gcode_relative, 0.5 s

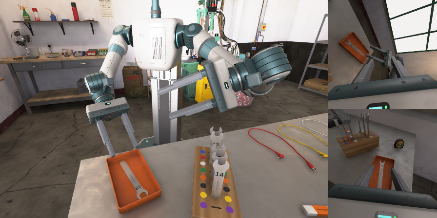R 754 216 96, 43 66 -61, 84 -54 0, 64. L 694 339 243, 31 -87 -39, 8 -39 92, 64. Camera 1072 490 425, -82 -36 -44, -39 92 -1

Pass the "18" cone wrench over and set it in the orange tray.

T1 G91 G1 X-4.9 Y-8.7 Z16.1
